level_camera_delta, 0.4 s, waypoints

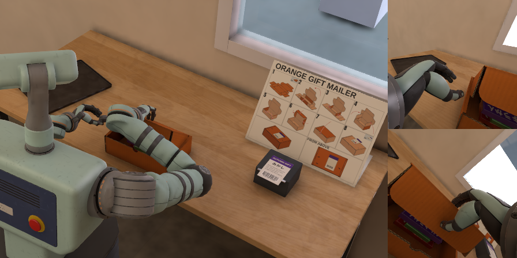R -87 1167 1373, 16 94 30, 47 -34 82, 41, tips 13 14 104, 18 66 105, 3 69 105. L -244 1198 1429, 78 55 29, 28 10 -95, 31, tips 13 -18 104, 17 -61 105, 4 -61 105. Base. Camera 1323, 4 65 76, 100 -6 0

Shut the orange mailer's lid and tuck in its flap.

R499519498529500483480t500505500i500495500m500496500 L480490520500528516501t500501500i500500500m500500500 B500500500
